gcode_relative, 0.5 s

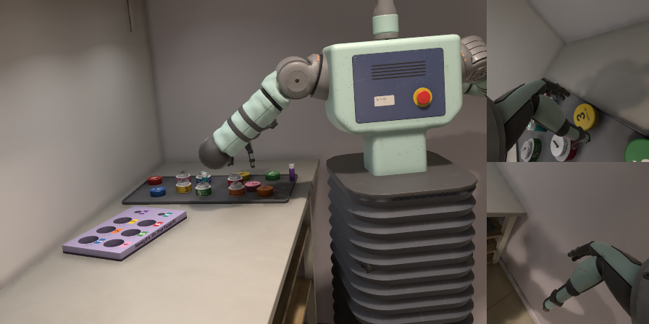R 379 -137 163, -1 0 -100, 100 0 -1, 81, tips 13 -10 103, 18 89 104, 3 90 105. L 395 384 60, 0 1 -100, -58 -81 -1, 74, tips 13 4 104, 20 -82 105, 5 -84 105. Base. Camera -1452 465 544, 97 -5 -25, -7 -99 -8

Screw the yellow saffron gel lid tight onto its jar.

T2 G91 G1 X0.5 Y0.3 Z-33.0 A-0.1 B-0.4 C3.1 S62.5
T2 M100 (thumb) 0.1 -1.9 0.0
T2 M100 (index) -0.1 2.2 0.2
T2 M100 (middle) -0.1 3.6 0.1
